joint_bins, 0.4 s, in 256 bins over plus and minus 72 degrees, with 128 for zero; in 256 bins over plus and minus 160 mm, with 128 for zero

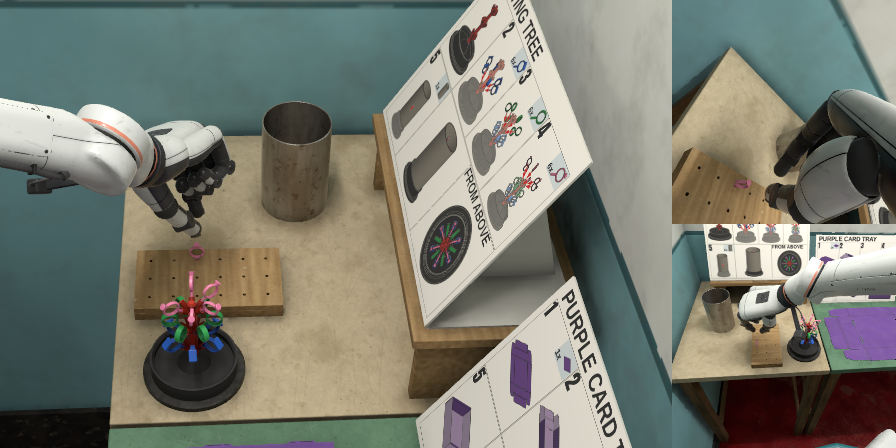R joints 2 4 119 49 31 -111, 637 68 117, 31 -14 -94, 63 77 10, 1, tips 21 50 177, 23 83 178, 9 62 105, -14 57 93, -30 55 85. Torso joints 455. Base. Camera 134 -906 1157, 44 57 -69, 83 -56 6

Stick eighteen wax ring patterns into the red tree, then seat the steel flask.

130 134 128 139 134 101 2 128 128 128 128 128 128 128 128 128 128 128 128 128 128 128 128 128 128 128
